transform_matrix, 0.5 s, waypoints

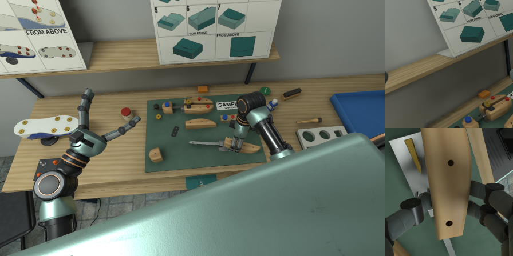R 346 -295 97, -16 10 -98, -82 55 19, 30, tips 0 -24 145, 12 25 146, -12 22 146. L 467 99 386, 71 -70 10, -65 -70 -31, 126, tips 0 75 145, 12 -74 147, -12 -74 147. Base. Camera 113 -21 821, 44 -15 -88, -33 -95 0
right matrix: -0.555 -0.815 -0.165 0.346 -0.832 0.545 0.104 -0.295 0.005 0.195 -0.981 0.097; gripper: 0.030; thumb: 0.000 -0.024 0.145; index: 0.012 0.025 0.146; middle: -0.012 0.022 0.146
left matrix: -0.287 -0.646 0.707 0.467 -0.149 -0.699 -0.700 0.099 0.946 -0.306 0.105 0.386; gripper: 0.126; thumb: 0.000 0.075 0.145; index: 0.012 -0.074 0.147; middle: -0.012 -0.074 0.147
base: 0.000 0.000 0.000

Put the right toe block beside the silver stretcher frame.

right matrix: -0.561 -0.812 -0.164 0.344 -0.828 0.552 0.099 -0.293 0.010 0.192 -0.981 0.085; gripper: 0.016; thumb: 0.000 -0.002 0.137; index: 0.012 0.006 0.140; middle: -0.012 0.006 0.141
left matrix: -0.287 -0.647 0.707 0.467 -0.148 -0.699 -0.699 0.099 0.946 -0.305 0.105 0.386
